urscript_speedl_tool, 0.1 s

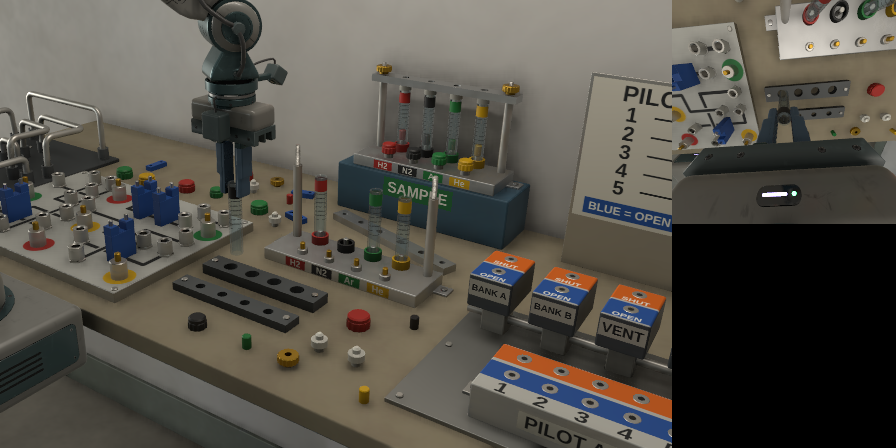R -132 377 983, 0 100 0, 84 0 -54, 18. Base. Camera 1369, 1 40 92, 100 -3 0

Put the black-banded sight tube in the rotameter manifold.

speedl(in_tool([0.143, 0.119, -0.084, 0.00, 0.00, 0.00]), a=5)
rq_move(229)
set_base([0.000, 0.000, 0.00])
